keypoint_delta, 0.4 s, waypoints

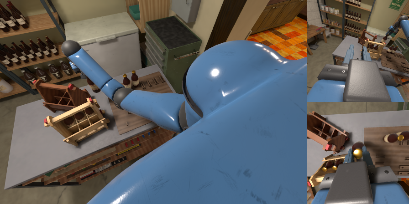R -399 554 558, -19 94 30, 84 0 54, 29. L -452 433 -194, -53 13 84, 84 -5 54, 26. Base. Camera 878, 0 84 54, 100 0 0

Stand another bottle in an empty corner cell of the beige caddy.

R432416403516498518467498488 L501500499499500500499500500 B500500500
